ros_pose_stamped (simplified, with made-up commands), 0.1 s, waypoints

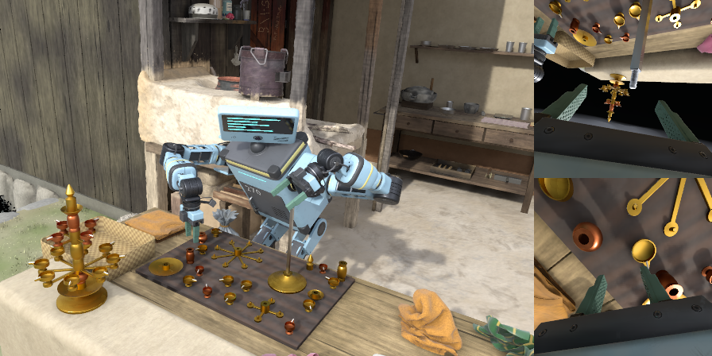R 533 18 79, 0 0 -100, 20 98 0, 54. L 464 407 344, 74 -34 -58, 41 91 0, 110. Base. Camera 1494 1248 900, -70 -62 -34, -67 74 5
right_pose: {position: {x: 0.5326, y: 0.0182, z: 0.0790}, orientation: {x: -0.100, y: -0.995, z: -0.001, w: 0.002}}
right_gripper: {position: 0.0545}
left_pose: {position: {x: 0.4644, y: 0.4074, z: 0.3436}, orientation: {x: 0.187, y: 0.868, z: -0.098, w: 0.450}}
left_gripper: {position: 0.1100}
base: {forward: 0.0000, left: 0.0000, turn_left: 0.000}

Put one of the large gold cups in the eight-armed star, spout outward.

right_pose: {position: {x: 0.5226, y: 0.0471, z: 0.0790}, orientation: {x: -0.070, y: -0.998, z: 0.004, w: 0.001}}
left_pose: {position: {x: 0.4637, y: 0.4080, z: 0.3437}, orientation: {x: 0.187, y: 0.870, z: -0.098, w: 0.445}}
